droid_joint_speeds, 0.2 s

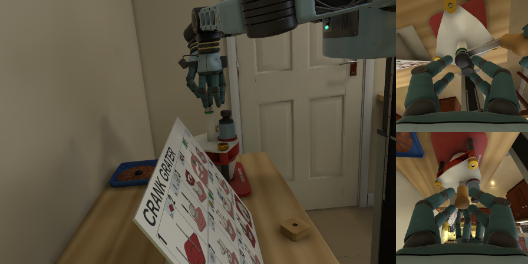R joints 81 60 -86 102 -68 69 32, 470 -165 272, -4 53 -85, -100 -6 0, 23, tips 18 -20 131, 19 20 131, -19 20 131, -19 -21 131. L joints 82 6 -85 82 -98 93 -31, 447 -54 257, -1 0 -100, -29 -96 0, 32, tips 18 24 131, 19 -24 131, -19 -23 131, -19 23 131. Torso joints 811. Base. Camera 480 814 414, 2 -96 -27, -99 0 -10

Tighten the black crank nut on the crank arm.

[0.00, 0.00, 0.00, 0.00, 0.00, 0.00, 0.00, 0.79, 0.000, 0.000, 0.000, 0.000, 0.000, 0.000, 0.000, 0.000, 0.000, 0.000, 0.000, 0.000, -0.04, -0.15, 0.06, -0.18, -0.07, 0.03, 2.15, 0.71, 0.000, 0.000, 0.000, 0.000, 0.000, 0.000, 0.000, 0.000, 0.000, 0.000, 0.000, 0.000, 0.000, 0.000, 0.000, 0.00]
